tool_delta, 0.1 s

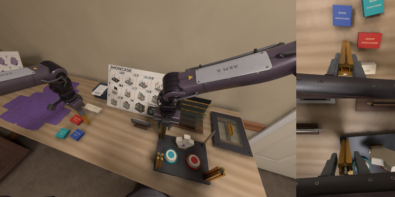R 82 499 285, 0 100 0, 98 0 -22, 38. L -395 525 391, 0 100 0, -87 0 49, 24. Base. Head 3 46. Camera 641, 0 72 70, 100 0 0

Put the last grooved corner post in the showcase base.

R500500487500500500500 L499498487500500503491 B500500500 E501500
